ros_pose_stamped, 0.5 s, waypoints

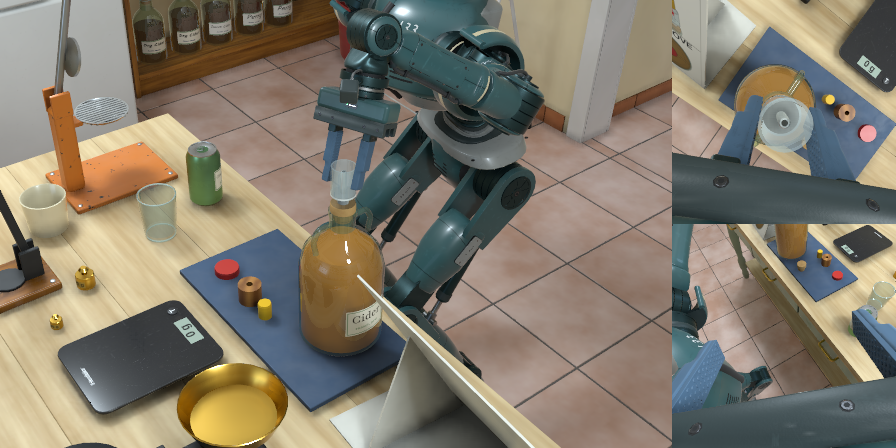R 253 -88 462, 28 78 -57, 96 -24 14, 110. L 508 520 314, 34 23 -91, 54 -84 -1, 37. Base. Camera 1033 1487 1054, -38 -71 -60, -89 46 1
right_pose: {position: {x: 0.2525, y: -0.0877, z: 0.4620}, orientation: {x: -0.678, y: -0.569, z: -0.402, w: 0.235}}
right_gripper: {position: 0.1100}
left_pose: {position: {x: 0.5077, y: 0.5200, z: 0.3142}, orientation: {x: -0.938, y: -0.276, z: -0.198, w: 0.065}}
left_gripper: {position: 0.0369}
base: {forward: 0.0000, left: 0.0000, turn_left: 0.000}

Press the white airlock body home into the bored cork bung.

right_pose: {position: {x: 0.2546, y: -0.0863, z: 0.4620}, orientation: {x: -0.679, y: -0.569, z: -0.401, w: 0.235}}
left_pose: {position: {x: 0.5090, y: 0.5216, z: 0.3163}, orientation: {x: -0.941, y: -0.277, z: -0.185, w: 0.061}}
left_gripper: {position: 0.0000}
